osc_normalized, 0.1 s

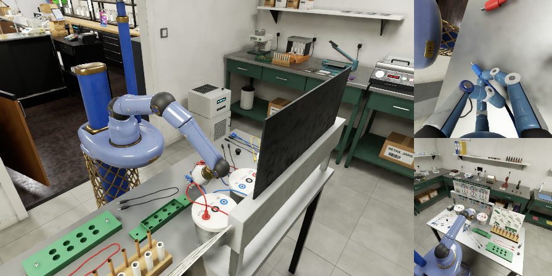R 439 86 14, -72 8 -68, 68 -7 -73, 15, tips 0 28 102, 8 2 143, -9 1 143. Base. Camera 1102 -564 794, -57 64 -51, 75 67 2

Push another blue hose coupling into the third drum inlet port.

[-0.001, -0.016, 0.027, 0.000, 0.000, 0.000, 1.00, 0.000, 0.000, 0.000, 0.000, 0.000, 0.000, 0.000, 0.000, 0.000, 0.000, 0.000, 0.000]
